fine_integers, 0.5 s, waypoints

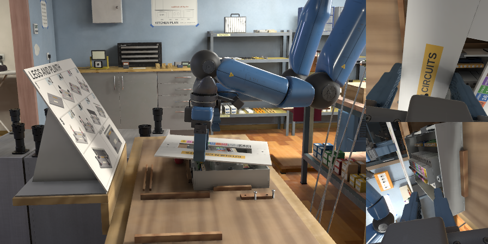R 473 -75 116, 0 93 -36, 0 -36 -93, 24. L 555 268 120, 5 -4 -100, -18 -98 3, 79. Base. Camera 645 1301 414, -4 -98 -20, -100 5 -1
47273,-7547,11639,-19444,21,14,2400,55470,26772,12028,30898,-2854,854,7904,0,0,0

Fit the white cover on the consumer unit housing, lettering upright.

47168,-7580,11663,-19454,-4,7,2400,54853,19234,12563,28462,-11351,857,6910,7,-8,-4
